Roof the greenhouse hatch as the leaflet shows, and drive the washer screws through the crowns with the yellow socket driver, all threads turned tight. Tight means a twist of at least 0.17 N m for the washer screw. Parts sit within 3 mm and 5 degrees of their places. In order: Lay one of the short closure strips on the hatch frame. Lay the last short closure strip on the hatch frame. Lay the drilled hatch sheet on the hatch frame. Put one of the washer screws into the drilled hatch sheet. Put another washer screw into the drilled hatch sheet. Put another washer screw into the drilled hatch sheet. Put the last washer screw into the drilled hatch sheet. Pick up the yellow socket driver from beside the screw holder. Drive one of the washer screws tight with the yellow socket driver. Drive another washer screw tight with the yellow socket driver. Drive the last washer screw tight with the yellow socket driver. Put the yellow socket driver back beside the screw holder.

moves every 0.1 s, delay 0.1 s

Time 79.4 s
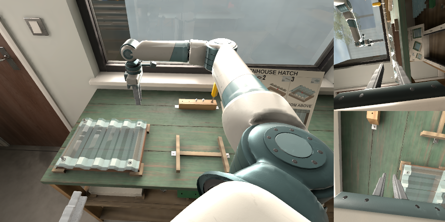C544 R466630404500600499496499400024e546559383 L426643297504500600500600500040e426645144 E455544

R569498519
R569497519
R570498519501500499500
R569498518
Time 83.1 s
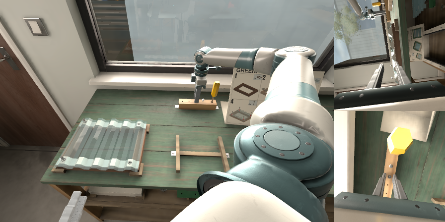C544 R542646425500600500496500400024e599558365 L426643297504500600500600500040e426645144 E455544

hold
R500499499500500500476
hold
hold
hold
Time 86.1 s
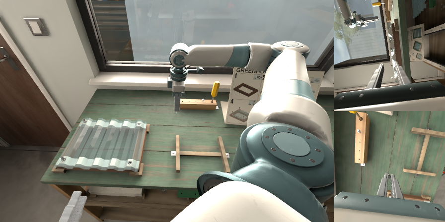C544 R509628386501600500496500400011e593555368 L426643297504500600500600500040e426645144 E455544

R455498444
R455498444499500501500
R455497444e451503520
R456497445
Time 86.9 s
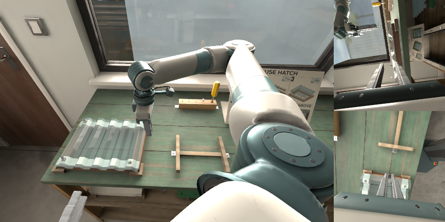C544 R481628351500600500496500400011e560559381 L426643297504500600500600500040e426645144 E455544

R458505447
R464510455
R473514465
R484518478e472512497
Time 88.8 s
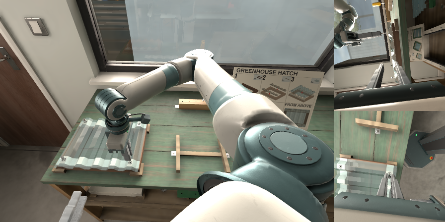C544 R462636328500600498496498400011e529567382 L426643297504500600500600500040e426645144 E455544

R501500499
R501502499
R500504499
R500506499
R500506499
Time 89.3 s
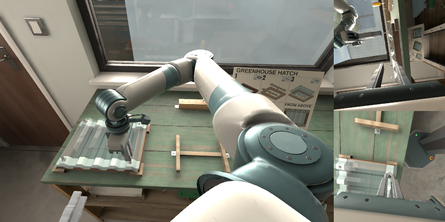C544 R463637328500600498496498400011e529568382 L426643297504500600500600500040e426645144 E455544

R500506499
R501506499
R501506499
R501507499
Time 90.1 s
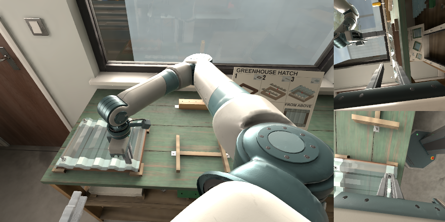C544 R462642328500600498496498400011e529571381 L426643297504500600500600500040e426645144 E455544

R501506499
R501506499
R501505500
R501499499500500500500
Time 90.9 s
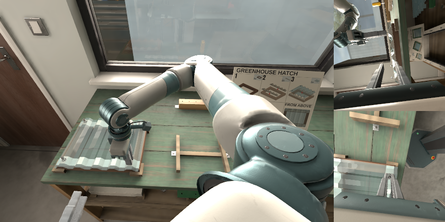C544 R462644328499600498496498400011e530573381 L426643297504500600500600500040e426645144 E455544

hold
R501499500500500499513
hold
hold
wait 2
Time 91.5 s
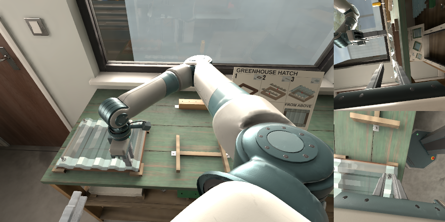C544 R463644328500600498496498400024e529573381 L426643297504500600500600500040e426645144 E455544

R500492499
R501483499
R503476501
R506474505500499500500
R515477516500498500500
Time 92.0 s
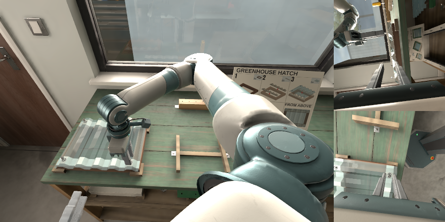C544 R463641328500600498496498400024e529570382 L426643297504500600500600500040e426645144 E455544

R526481527500496500500
R537486538501496500500
R543489544501495500500
R546492548501495500500
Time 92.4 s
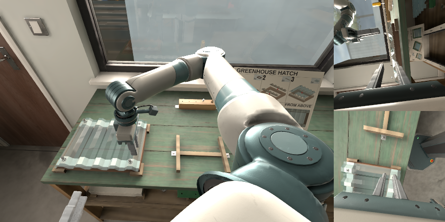C544 R470633336500600498500498400024e542565383 L426643297504499600500600501040e426645144 E455544

R547494549500495500500
R547496549500495499500e568487486
R547497549501495499500e564488483
R547498549501495500500e559488480
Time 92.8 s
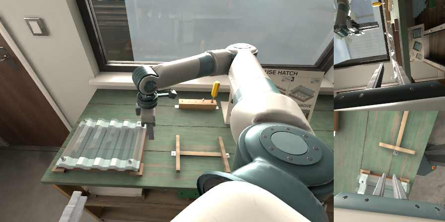C544 R485631353500600498505498400024e566561379 L426643297504500600500600500040e426645144 E455544

R548498549501495500500
R548498549501495500500
R547497549501495500500
R546498549501495499500
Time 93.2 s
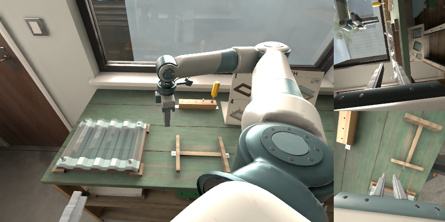C544 R501631370500600498512498401024e586557372 L426643297504500600500600500040e426645144 E455544

R547498550501495499500
R547498549501495499500
R547497549501495500500
R547497549502495500500
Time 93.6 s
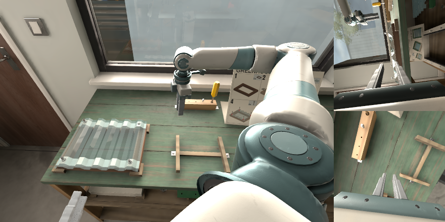C544 R517631387500600498517498402024e598555365 L426643297504500600500600500040e426645144 E455544

R547498549502495500500
R547499549502495500500
R546500549501495500500
R545502548501496500500
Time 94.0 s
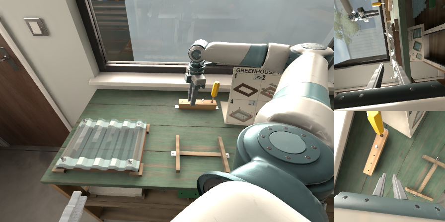C544 R533630404500600499524499403024e605554360 L426643297504500600500600500040e426645144 E455544

R544506546501496499500
R537510539501496499500
R528514529502496499500
R516517517
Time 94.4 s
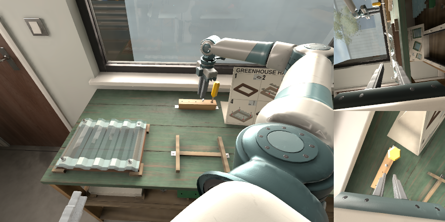C544 R546632419499600499528499404024e606554359 L426643297504500600500600500040e425645144 E455544

R508520508
R502515502
hold
R500502499
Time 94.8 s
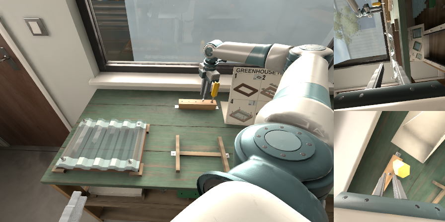C544 R552638425500600500531500405024e605555360 L426643297504500600500600500040e425645144 E455544

R500499499500500500500
hold
hold
hold
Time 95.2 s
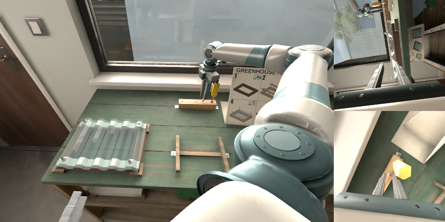C544 R552640425500600500531500405024e605555360 L426643297504500600500600500040e425645144 E455544

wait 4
R500498498
hold
hold
hold
R499505498
R500513498
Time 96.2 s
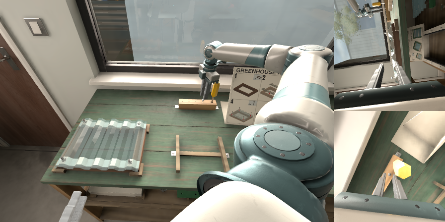C544 R552640425500600500531500405024e605555360 L426643297504500600500600500040e425645144 E455544

R500518498
R501518499
R500512499
hold
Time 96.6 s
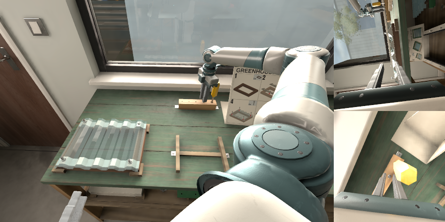C544 R552646425500600500531500405024e604556361 L426643297504500600500600500040e426645144 E455544

hold
hold
R500499498500500500476
hold
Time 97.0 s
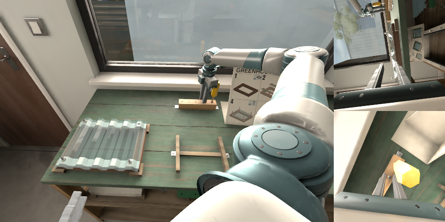C544 R552647425500600500531500405024e604557361 L426643297504500600500600500040e426645144 E455544

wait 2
R500497499
R500492499
R500486499
R500480498
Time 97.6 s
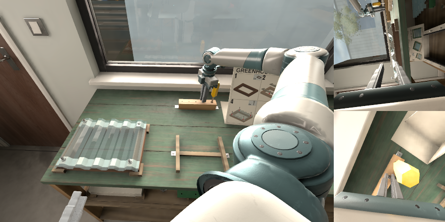C544 R552646425500600500531500405011e604556361 L426643297504500600500600500040e426645144 E455544

R500477498
R500477499
R500480499
R500487499
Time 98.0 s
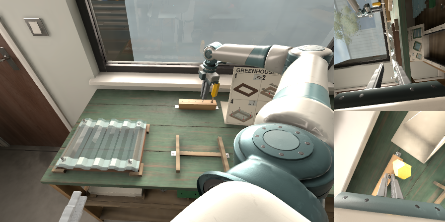C544 R552639425500600500531500405011e605555360 L426643297504500600500600500040e425645144 E455544

hold
hold
hold
R496492496
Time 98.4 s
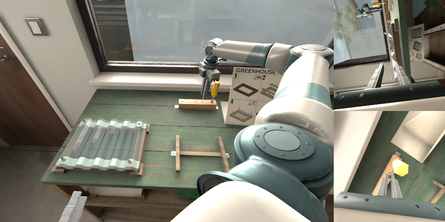C544 R552637425500600500531500405011e605555360 L426643297504500600500600500040e425645144 E455544

R489485493
R475481486
R462482480
R450487474
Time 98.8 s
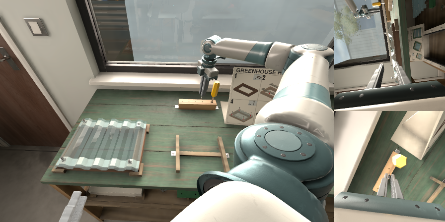C544 R547632422500600500530500405011e605555360 L426643297504500600500600500040e425645144 E455544

R444491470
R440494468499500500500
R440495468
R439496468
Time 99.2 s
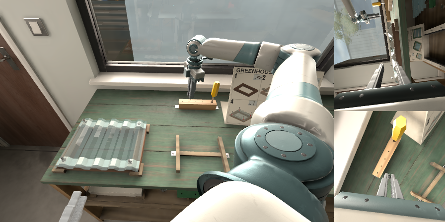C544 R531630414501600500530500405011e599556364 L426643297504500600500600500040e426645144 E455544

R439497468e466506520
R439497467
R439497467
R439497467499500500500
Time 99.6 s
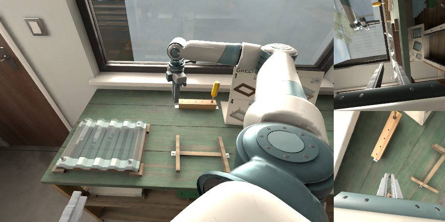C544 R507629402501600500530500405011e588558371 L426643297504500600500600500040e426645144 E455544

R439497468
R439497468
R439498468e447506516
R440500468
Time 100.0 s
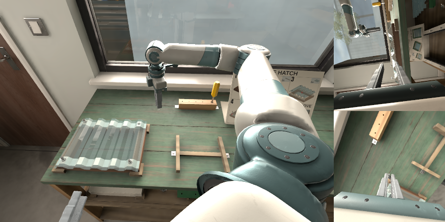C544 R489628393501600499530499405011e572561377 L426643297504500600500600500040e426645144 E455544

R443503470499500501500
R452509474
R463513480
R478517488
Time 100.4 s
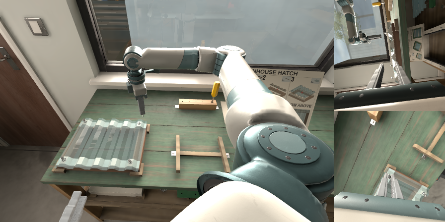C544 R469630382501600498530498405011e555564382 L426643297504500600500600500040e427645144 E455544

R490518494
R498513497
hold
R501501499
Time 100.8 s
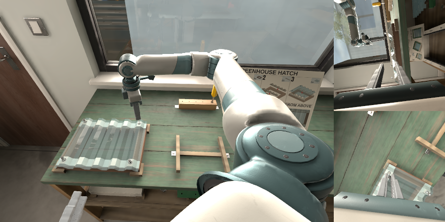C544 R464636380500600498530498405011e549567382 L426643297504500600500600500040e426645144 E455544

hold
hold
R500499499
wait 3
R500500499
R500502499
R500505499
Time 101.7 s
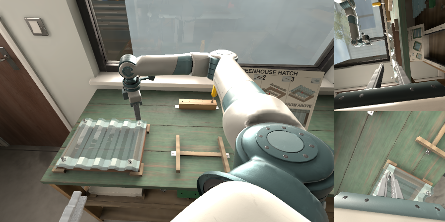C544 R464636380500600498530498405011e549568382 L426643297504500600500600500040e426645144 E455544

R500506499
R500506499
R500506499
R500506499
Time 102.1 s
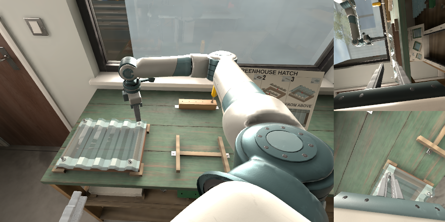C544 R464639380500600498530498405011e549569382 L426643297504500600500600500040e426645144 E455544

R500506499
R500506499
R500506499
R500506499
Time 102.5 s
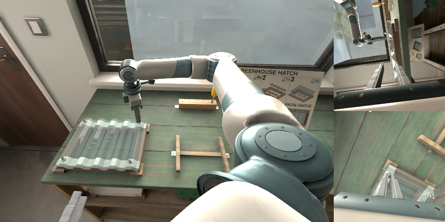C544 R464641380500600498530498405011e549570381 L426643297504500600500600500040e426645144 E455544

R500506499
R500506499
R501506499
R501506499
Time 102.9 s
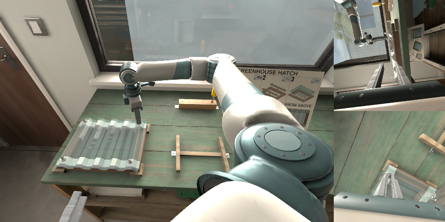C544 R464643380500600498530498405011e549571381 L426643297504500600500600500040e426645144 E455544

hold
R500499499
hold
hold
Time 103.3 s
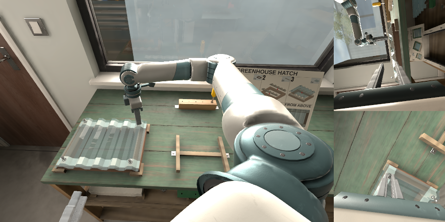C544 R464644380500600498530498405011e549572381 L426643297504499600500600500040e426645145 E455544

hold
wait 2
R501499499500500500513
hold
hold
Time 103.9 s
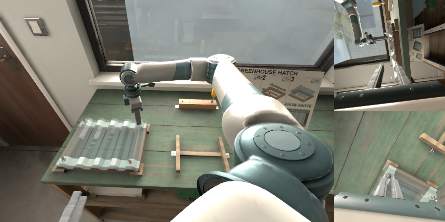C544 R464644380500600498530498405024e549571381 L426643297504500600500600500040e426645144 E455544

hold
R500498499
R500491499
R500481499
R504473501501499500500
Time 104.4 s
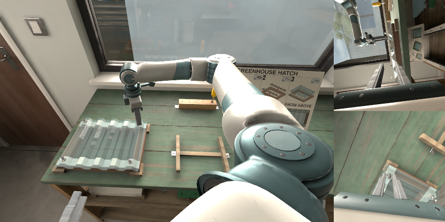C544 R464643380500600498530498405024e549571381 L426643297504500600500600500040e426645144 E455544

R510469503501499500531
R523469509
R537470515500498500500
R549473520
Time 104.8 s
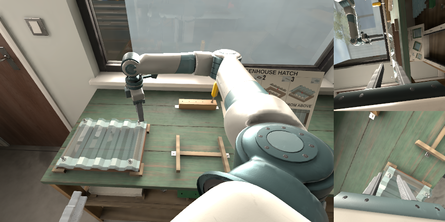C544 R469633382500600499531499405055e552567382 L426643297504499600500600500040e426645144 E455544

R556476523500497500500
R559479524
R561481525501497499500
R561481525
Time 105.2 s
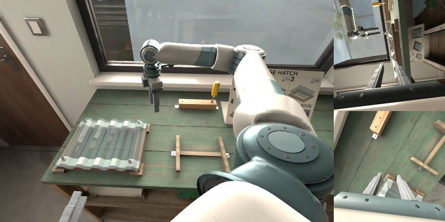C544 R487625390500600499534499406055e569562378 L426643297504500600500600500040e426645144 E455544

R561482524500497499500
R561482525500497500500
R561483525500497500500
R561483525501498500500
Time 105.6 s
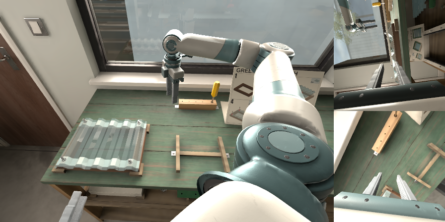C544 R508620399500600499537499407055e586558372 L426643297504500600500600500040e426645144 E455544

R561483525501498500500
R561482524501498500500
R561482524501497499500
R561482524501497499500
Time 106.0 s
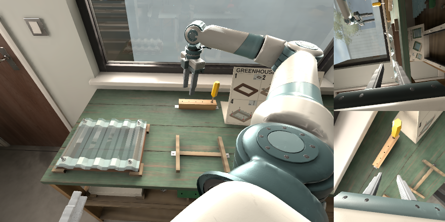C544 R529614408499600499540500408055e599554364 L426643297504500600500600500040e426645144 E455544

R561483525501497499500
R561485525
R561487525501498500500
R555492522501498500500
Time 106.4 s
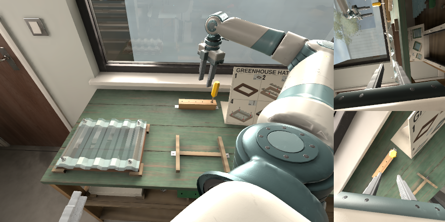C544 R549609417500600500543500410055e608551358 L426643297504500600500600500040e425645144 E455544

R548497519501498500500
R533504513501498499500
R520509507
R508509502
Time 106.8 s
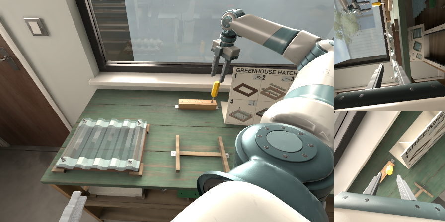C544 R564609424499600500545500411055e612550354 L425643297504500600500600500040e425645144 E455544

hold
hold
hold
hold
hold
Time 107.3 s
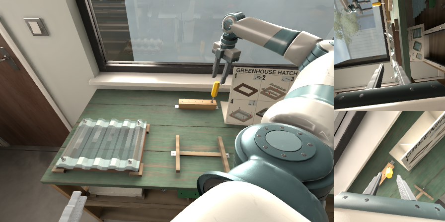C544 R566611424500600501545500411055e613550353 L426643297504500600500600500040e425645144 E455544

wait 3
R500510499500499500500
R499522500499499500500
R499537500
R499545499
R500545498
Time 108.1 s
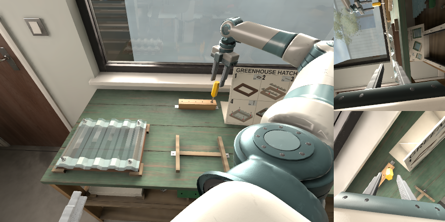C544 R565617425500600500546500411055e612550354 L426643297504500600500600500040e425645145 E455544

R501539498
R500531499
R500524499
R500515499
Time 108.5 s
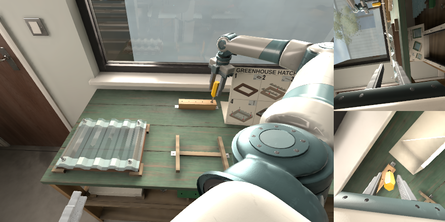C544 R566632425500600499546499411055e611552354 L426643297504500600500600500040e425645144 E455544

hold
hold
hold
R500498498501500500460
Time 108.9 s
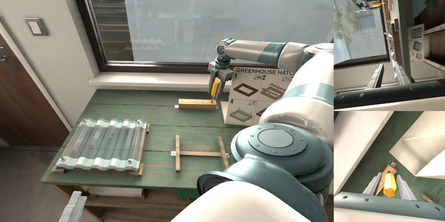C544 R566636425500600499546499411055e611552355 L426643297504500600500600500040e425645144 E455544

R500499498500500500460
R500499498500500500460
hold
hold
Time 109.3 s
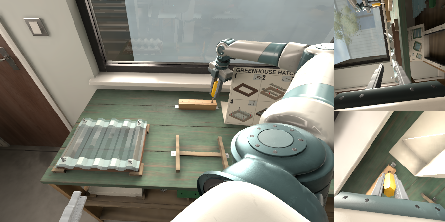C544 R566636425500600500546500411028e611552355 L426643297504500600500600500040e425645144 E455544

hold
R500490499
R500481499
R500472499
R500469498
R498469498500498500500
